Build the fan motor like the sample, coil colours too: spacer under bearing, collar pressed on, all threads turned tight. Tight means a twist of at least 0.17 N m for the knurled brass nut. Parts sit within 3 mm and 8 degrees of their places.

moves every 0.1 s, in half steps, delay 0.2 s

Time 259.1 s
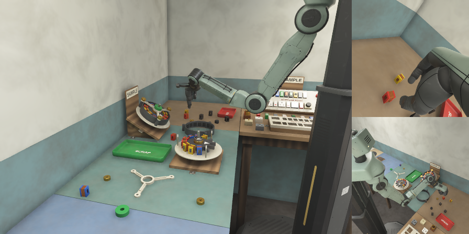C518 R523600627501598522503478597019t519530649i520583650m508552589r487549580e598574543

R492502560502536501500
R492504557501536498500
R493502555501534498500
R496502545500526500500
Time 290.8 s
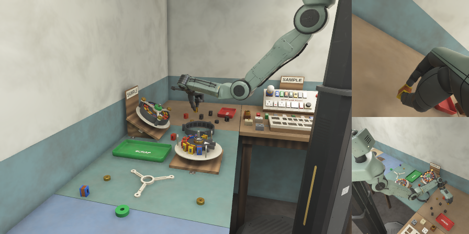C518 R535607641513597520553477581007t520536649i521573650m508552581r487549572e588565554

R506476439500468500500m500501497r500501497
R508488433500464500500
R508492433500464500500
R507492432500464500500m500501499r499502499
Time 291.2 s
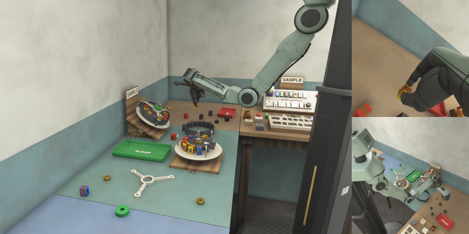C518 R536600629508597522534477591007t520536648i521573650m508552577r487550568e599574543

R507492432500464500500
R505492434500462500500
R507492435500464500500
R508492433498464499500
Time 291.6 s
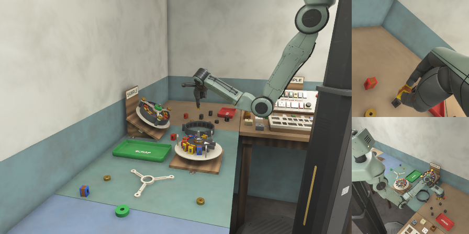C518 R538598614501597524508476597008t520536648i521573650m508554576r486552567e612581533

R507492435498464499500
R507492435500464500500
R507492435500464500500
R507492435499464502500
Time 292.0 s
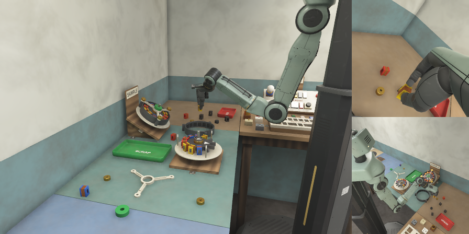C518 R539596599495597523480476595008t520536648i521573650m508554576r486552567e625584526

R507492435497464500500
R506492436498462499500
R504492435500462500500
R505492434499464502500
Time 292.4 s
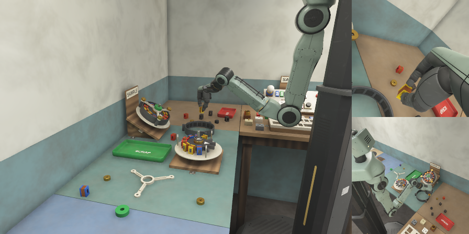C518 R540594585489597521454476586008t520536648i521573650m508554576r486552567e636586521

R507492435497464500500
R507492435497464500500
R506492436499464502500
R506492436500462500500
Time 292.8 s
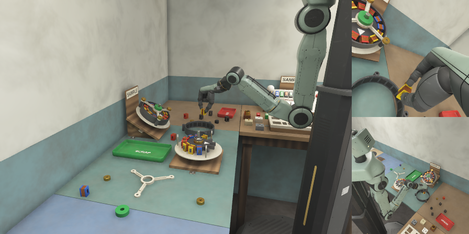C518 R541592570484597517432476569008t520536648i521573650m508554576r486552567e646586517

R504490435498462499500
R504492435497464500500
R504492435497464500500
R505492434498464499500
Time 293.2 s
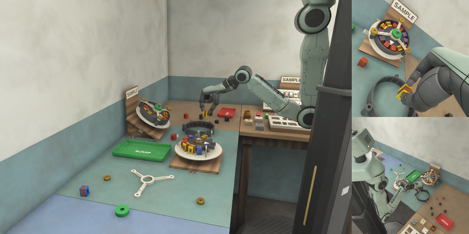C518 R542590555479597512415476547008t520536648i521573650m508554576r486552567e653585515

R507492435498462499500
R506492436497462500500
R504492435497464500500
R504492435498464499500
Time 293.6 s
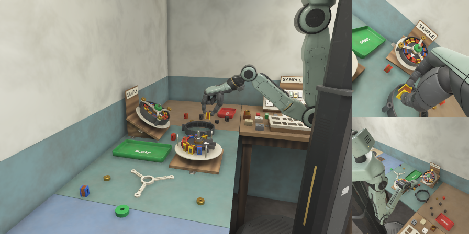C518 R544588540477597506405476522008t520536648i521573650m508554576r486552567e657584514

R504492435498462499500
R504492435498462499500
R503492434497464500500
R501492436497464500500
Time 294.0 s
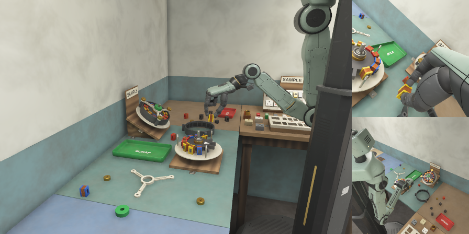C518 R545586525476597500403476495008t520536648i521573650m508554576r486552567e657584515

R503492437498462499500
R503500437498462499500
R503510437498464499500
R502528451498472499500
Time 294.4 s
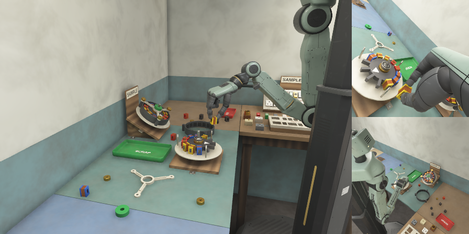C518 R546584511477597493408476468008t520536648i521573650m508554576r486552567e654585517

R501546473498484499500
R499554489498494499500
R500550497
R500546500
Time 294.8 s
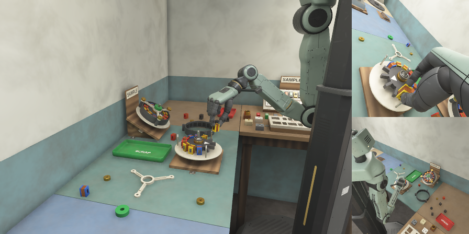C518 R546591502479597489415477452008t520536648i521573650m508554576r486552567e656584517

R500542500
R500530500
R500512500
hold
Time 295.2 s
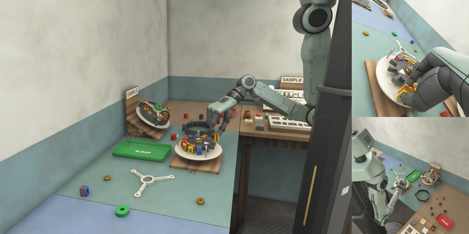C518 R546601501480597489415477452008t520536648i521573650m508554576r486552567e661584517

hold
R498500499500500497500
R494502498502504494500
R491502496504506495500
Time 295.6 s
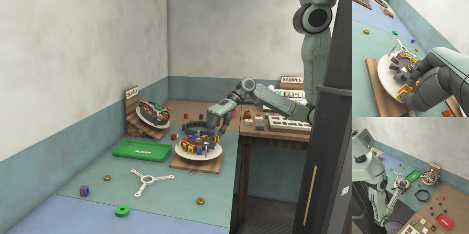C518 R546602501480597489415477452008t520536648i521573650m508554576r486552567e660584517

R492502497
R494502495
R491502496
R491502496
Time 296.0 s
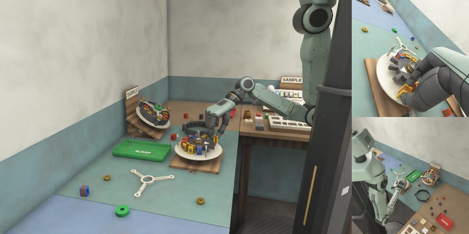C518 R544602500482598491413479454008t520536649i521573650m508554576r486552567e658584518

R489502494
R488502493501500498500
R488502493502500497500
R489502494501500496500
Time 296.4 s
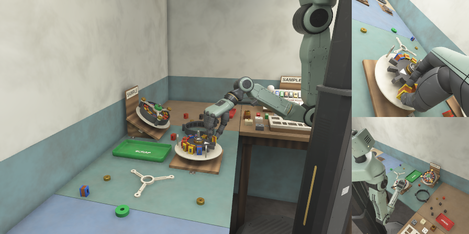C518 R542602499482598491413480454008t520536649i521573650m508554576r486552567e656584519

R489502494501500496500
R488502493502500497500
R488502493
R488502493502500497500i500498500
